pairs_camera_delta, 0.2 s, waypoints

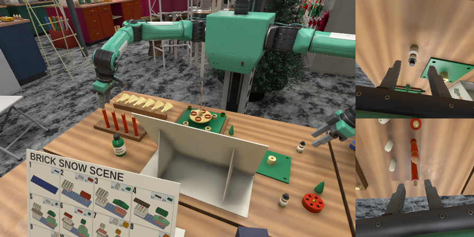R -329 -70 893, -22 76 61, -24 56 -79, 36. L 534 79 765, -42 58 69, -45 53 -72, 50. Base. Camera 606, -3 -82 -57

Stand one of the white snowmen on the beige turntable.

R: position x=+0 y=-1 z=+0 | L: position x=-2 y=+10 z=+11 rotation rx=-0.3 ry=+4.2 rz=+3.3 | base forward=+0 left=+0 turn_left=+0.0
